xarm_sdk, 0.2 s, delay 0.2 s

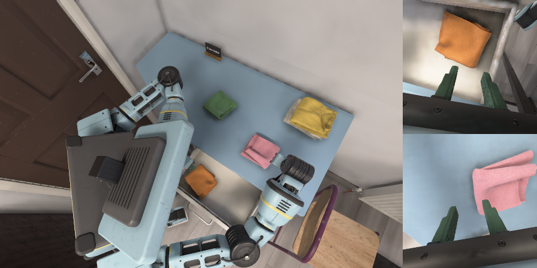R 688 -120 912, 14 29 -95, -53 83 18, 43. L 320 48 845, 15 -15 -98, -46 86 -20, 41. Base. Camera 385 -210 1746, 5 39 -92, 93 -36 -10
right.set_servo_cartesian([687.5, -120.1, 911.9, 169.4, 15.3, -150.4])
right.set_gripper_position(330)
left.set_servo_cartesian([319.5, 48.0, 845.3, -168.2, 3.1, -151.3])
left.set_gripper_position(315)
base.move(0.0, 0.0, 0.0)

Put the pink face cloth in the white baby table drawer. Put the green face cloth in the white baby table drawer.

right.set_servo_cartesian([687.6, -119.8, 911.8, 169.5, 15.3, -150.4])
left.set_servo_cartesian([330.0, 52.3, 883.7, -169.3, 3.3, -153.3])
base.move(0.1, 0.0, 0.0)
